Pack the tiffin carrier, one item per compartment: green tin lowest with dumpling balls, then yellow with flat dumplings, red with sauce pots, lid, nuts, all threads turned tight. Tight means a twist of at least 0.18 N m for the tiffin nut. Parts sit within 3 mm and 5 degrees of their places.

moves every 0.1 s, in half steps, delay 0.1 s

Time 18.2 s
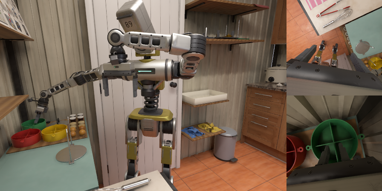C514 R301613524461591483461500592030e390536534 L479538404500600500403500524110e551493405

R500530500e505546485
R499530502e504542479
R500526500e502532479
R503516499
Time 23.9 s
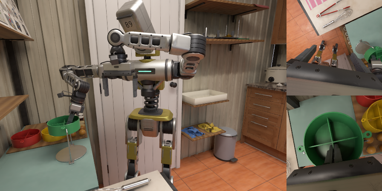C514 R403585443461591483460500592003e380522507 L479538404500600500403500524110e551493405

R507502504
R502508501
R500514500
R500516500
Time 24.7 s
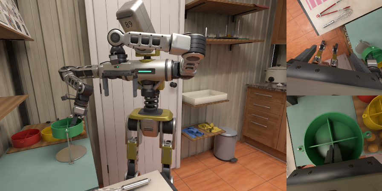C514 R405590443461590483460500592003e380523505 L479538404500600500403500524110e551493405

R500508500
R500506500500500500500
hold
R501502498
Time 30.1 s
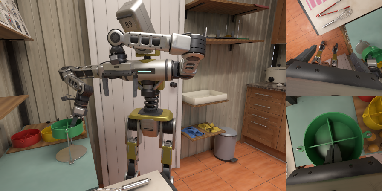C514 R405590443461590482460501592003e380523505 L479538404500600500403500524110e551493405

R502506501
R500506500500502500500
hold
R500502500
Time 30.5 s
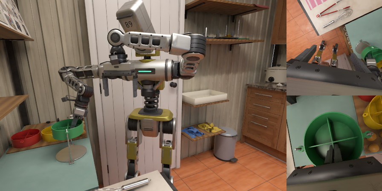C514 R405591443461590483461500592003e380523505 L479538404500600500403500524110e551493405

hold
hold
R500518500e498496490
R500540500
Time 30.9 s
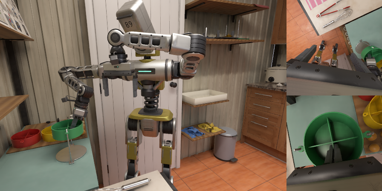C514 R405592443461590483461500592003e380524505 L479538404500600500403500524110e551493405

R501550498499498502500
R502556501
R500558500
R500558500
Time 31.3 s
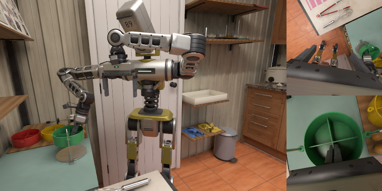C514 R405604443460590483461500592003e380526499 L479538404500600500403500524110e551493405

R502556501
R502552501
R500542500
R501528498
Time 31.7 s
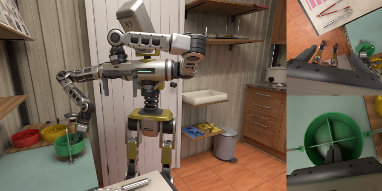C514 R405615443460590483461500592003e381530495 L479538404500600500403500524110e551493405

R501518498
R500512500
R500506500
R500502500500500500517
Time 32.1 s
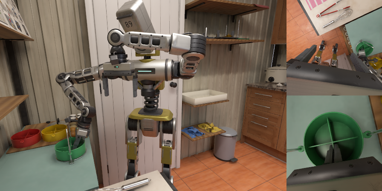C514 R405620443460590483461500592003e381532493 L479538404500600500403500524110e551493405

hold
hold
hold
hold
hold
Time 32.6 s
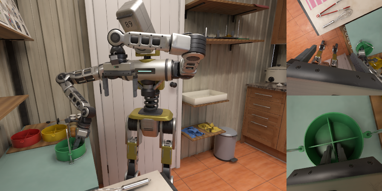C514 R405620443460590483461500592020e381532493 L479538404500600500403500524110e551493405

R500476500
R500450500
R500436509
R496438525501504498532
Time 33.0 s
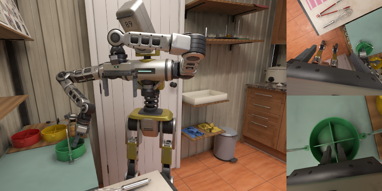C514 R405613443460590482461500592020e381530496 L479538404500600500403500524110e551493405

R493448555500520487500
R491462585501540476500
R490470602501548471500
R487472607501550471500e541462646
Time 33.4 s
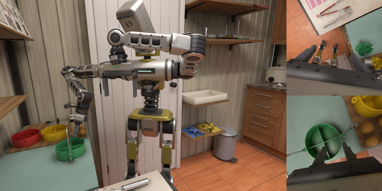C514 R403602460471595491484504599052e382520520 L479538404500600500403500524110e551493405

R480472604499550470500
R468474596500550469500
R444484577501548471500
R429500554502544474500e539492548
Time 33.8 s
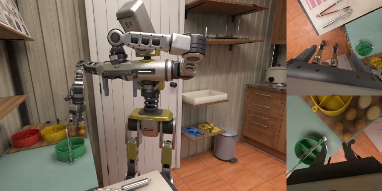C514 R397597479489599498518504598052e393515543 L479538404500600500403500524110e551493405

R441540529501530480500e504506506
R464576514500516491500e480516477
R484576505501506498500
R495552502
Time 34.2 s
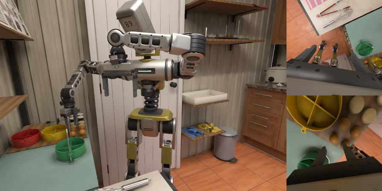C514 R386609484501600500537500593052e395516545 L479538403500600500403500524110e551493405

R500526500
hold
hold
hold
hold
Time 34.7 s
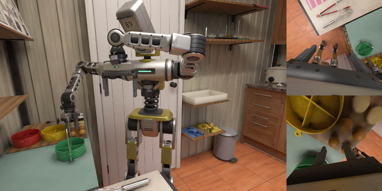C514 R386612484500600500537500593052e393516543 L479538404500600500403500524110e551493405

R499514502
R498526504
R497532501
R500532500
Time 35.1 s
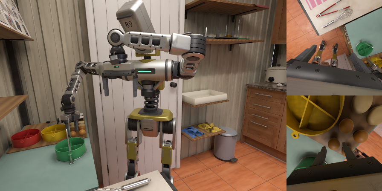C514 R386616485500600500537500593052e392516542 L479538404500600500403500524110e551493405

R500530500
R500524500
R500514500
hold
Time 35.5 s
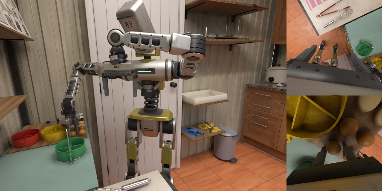C514 R386622485500600500537500593052e390517538 L479538404500600500403500524110e551493405

hold
R500500500502500501484
hold
hold
hold
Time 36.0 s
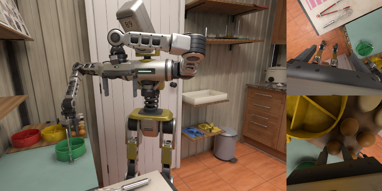C514 R386622485500600500537500593038e389518537 L479538404500600500403500524110e551493405

hold
hold
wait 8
R500472500
R501442498
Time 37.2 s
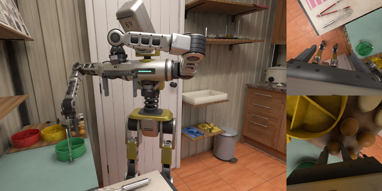C514 R386621485500600501537500593036e389518537 L479538404500600500403500524110e551493405

R504416497e533488550
R510404494e536492549
R528406480
R549422464
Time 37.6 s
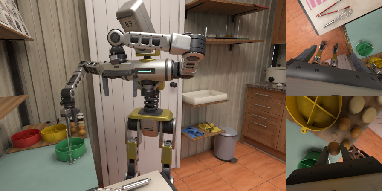C514 R388603483499600500537500593036e395515546 L479538404500600500403500524110e551493405

R567458446
R577492431
R574512418
R562516410
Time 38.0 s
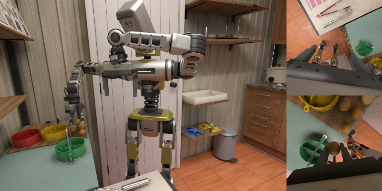C514 R404596469499600501537500593036e388517534 L479538404500600500403500524110e551493405

R544518402
R527518395498500499500
R516522396
R510528404e490518394
